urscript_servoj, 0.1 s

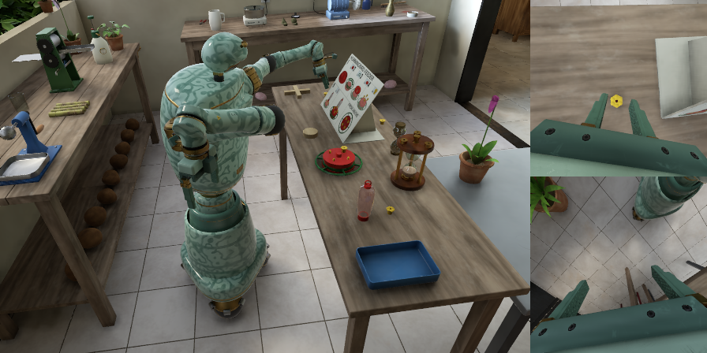R joints 114 -13 63 121 11 138 12, 307 -454 242, 0 0 -100, 0 100 0, 110. L joints 130 105 -105 58 -119 95 -63, 300 793 68, 33 7 -94, 22 -97 1, 38. Torso joints 235. Base. Camera 807 -1086 845, -36 73 -58, 91 41 -5
servoj([1.9956, -0.2201, 1.1001, 2.1123, 0.1898, 2.4171, 0.2038]) # right
rq_move(0) # right
servoj([2.2704, 1.8349, -1.8392, 1.0135, -2.0776, 1.6608, -1.0964]) # left
rq_move(166) # left
set_torso([0.235])
set_base([0.000, 0.000, 0.0000])

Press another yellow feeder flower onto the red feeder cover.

servoj([2.2923, 1.8522, -1.9455, 1.0136, -1.9952, 1.5582, -1.0706]) # left
set_base([0.000, 0.000, 0.0003])
